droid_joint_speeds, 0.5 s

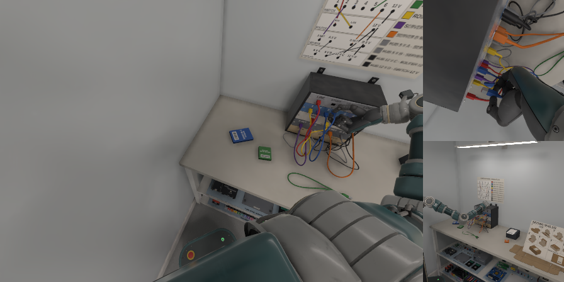R joints -27 56 64 72 98 -98 111, 340 -615 221, 84 54 -9, -11 0 -99, 0, tips 18 37 105, 19 55 108, 6 45 62, -10 43 56, -22 42 51. Torso joints 722. Base. Camera 117 -34 633, 54 -21 -82, -37 -93 0

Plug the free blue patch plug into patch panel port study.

[0.06, 0.04, -0.07, -0.06, -0.04, 0.11, 0.04, 1.00, -0.001, 0.004, 0.000, 0.000, -0.004, -0.003, 0.000, 0.000, 0.000, 0.000, 0.000, 0.000, 0.000, 0.000, 0.000, 0.000, 0.000, 0.000, 0.000]
